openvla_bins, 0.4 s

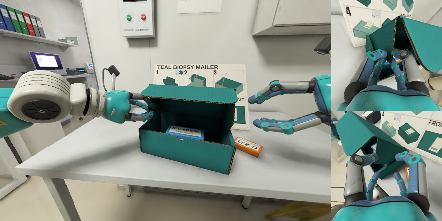R 208 0 252, -60 20 78, 66 67 33, 53, tips 0 -33 123, 33 0 123, 0 33 123, -33 0 124. L -52 0 344, 71 11 70, 49 -78 -38, 14, tips 0 17 126, 8 0 123, 0 -11 125, -13 0 125. Base. Head 6 21. Camera 1051, 0 -94 -35

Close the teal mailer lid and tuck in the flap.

107 72 124 133 98 81 107 128 128 128 128 128 128 128 128 128 128 128 128 128 128 128 128 128 128 0 128 128 128 128 128 128 128 129 127 128 128 128 128 128 128 128 128
